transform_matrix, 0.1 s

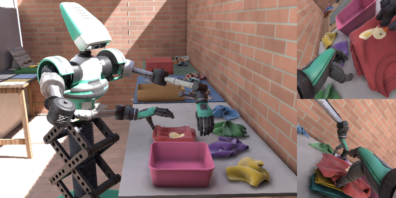R 498 67 96, 60 37 -71, 60 37 71, 96, tips 15 -12 123, 21 104 125, 4 106 126, -13 107 122, -28 104 103. L 655 166 56, -1 0 -100, -63 78 1, 50, tips 15 -14 124, 21 -80 125, 4 -80 125, -12 -80 122, -28 -82 109. Base. Camera 1214 -1101 600, -55 79 -27, 83 56 -2
right matrix: -0.521 0.604 0.603 0.498 0.853 0.365 0.372 0.067 0.004 0.709 -0.706 0.096; gripper: 0.096; thumb: 0.015 -0.012 0.123; index: 0.021 0.104 0.125; middle: 0.004 0.106 0.126; ring: -0.013 0.107 0.122; little: -0.028 0.104 0.103
left matrix: -0.778 -0.628 -0.011 0.655 -0.628 0.778 0.002 0.166 0.007 0.008 -1.000 0.056; gripper: 0.050; thumb: 0.015 -0.014 0.124; index: 0.021 -0.080 0.125; middle: 0.004 -0.080 0.125; ring: -0.012 -0.080 0.122; little: -0.028 -0.082 0.109
base: 0.000 0.000 0.000

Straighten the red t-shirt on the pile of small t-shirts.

right matrix: -0.522 0.602 0.604 0.498 0.853 0.365 0.373 0.067 0.004 0.710 -0.704 0.096; thumb: 0.015 -0.014 0.123; index: 0.021 0.106 0.124; little: -0.028 0.104 0.102
left matrix: -0.776 -0.630 -0.008 0.654 -0.630 0.776 0.001 0.166 0.005 0.006 -1.000 0.042; gripper: 0.051; ring: -0.012 -0.079 0.122
